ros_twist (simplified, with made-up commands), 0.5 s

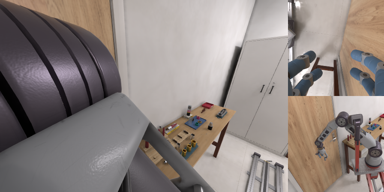R 439 551 94, 4 1 -100, 63 77 4, 61, tips 18 -43 147, 18 34 147, -18 34 147, -18 -34 147. Base. Camera 279 191 617, 94 1 -34, 1 -100 0

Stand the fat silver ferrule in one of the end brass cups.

twist: {linear: {x: 0.095, y: -0.216, z: -0.004}, angular: {x: 0.04, y: -0.05, z: -0.59}}
gripper: {position: 0.038}
thumb: {thumb_x: 0.000, thumb_y: 0.023, thumb_z: -0.004}
index: {index_x: 0.000, index_y: -0.021, index_z: -0.006}
middle: {middle_x: 0.000, middle_y: -0.021, middle_z: -0.006}
ring: {ring_x: 0.000, ring_y: 0.021, ring_z: -0.006}
cmd_vel: {linear: {x: 0.000, y: 0.000}, angular: {z: 0.000}}
